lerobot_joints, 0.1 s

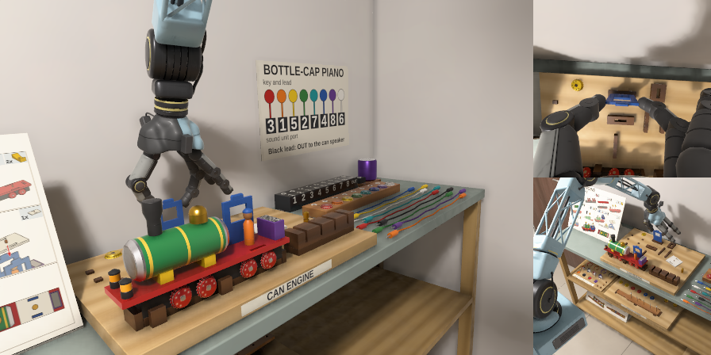R joints -25 57 -24 79 33 35 71, 913 157 112, 26 4 -97, 13 -99 0, 54, tips 0 -40 176, 30 124 157, 0 37 178, -30 124 157. Torso joints 596. Camera 229 402 280, 80 -57 -19, -59 -81 -6
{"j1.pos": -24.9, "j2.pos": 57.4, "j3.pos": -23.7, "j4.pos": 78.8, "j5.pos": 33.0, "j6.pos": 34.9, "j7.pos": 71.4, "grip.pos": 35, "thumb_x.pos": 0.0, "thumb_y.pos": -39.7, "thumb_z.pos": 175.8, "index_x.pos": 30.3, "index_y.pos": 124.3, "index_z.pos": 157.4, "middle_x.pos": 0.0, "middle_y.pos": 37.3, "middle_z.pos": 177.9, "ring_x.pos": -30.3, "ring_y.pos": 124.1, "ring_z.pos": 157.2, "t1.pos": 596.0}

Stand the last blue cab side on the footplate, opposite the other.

{"j1.pos": -24.9, "j2.pos": 57.4, "j3.pos": -23.7, "j4.pos": 78.8, "j5.pos": 33.0, "j6.pos": 34.9, "j7.pos": 71.4, "grip.pos": 24, "thumb_x.pos": 0.0, "thumb_y.pos": -13.6, "thumb_z.pos": 167.7, "index_x.pos": 30.3, "index_y.pos": 116.1, "index_z.pos": 164.1, "middle_x.pos": 0.0, "middle_y.pos": -2.6, "middle_z.pos": 163.0, "ring_x.pos": -30.3, "ring_y.pos": 116.2, "ring_z.pos": 163.6, "t1.pos": 596.0}
